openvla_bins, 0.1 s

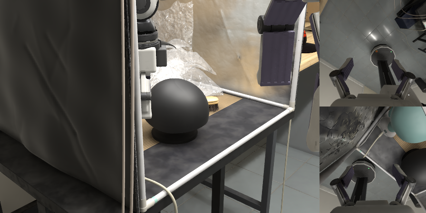R -30 2 805, 3 92 39, -3 -39 92, 96. L 95 3 269, 3 92 39, -3 -39 92, 96. Camera 1266, -3 -92 -39

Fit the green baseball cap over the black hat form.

128 134 130 128 128 128 255 129 134 130 128 128 128 255
